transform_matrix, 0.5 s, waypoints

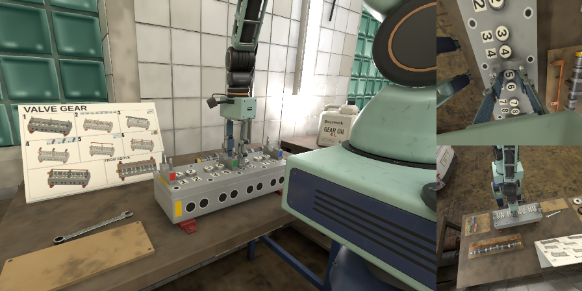R 424 1 946, 0 0 -100, 99 11 0, 37. Base. Camera -89 393 1159, 81 -52 -27, -53 -85 2
matrix: -0.110 0.994 0.002 0.424 0.994 0.110 -0.001 0.001 -0.001 0.002 -1.000 0.946; gripper: 0.037
base: 0.000 0.000 0.000

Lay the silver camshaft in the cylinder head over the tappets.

matrix: -0.082 0.997 -0.001 0.461 0.997 0.082 0.002 -0.024 0.002 -0.001 -1.000 1.022; gripper: 0.040
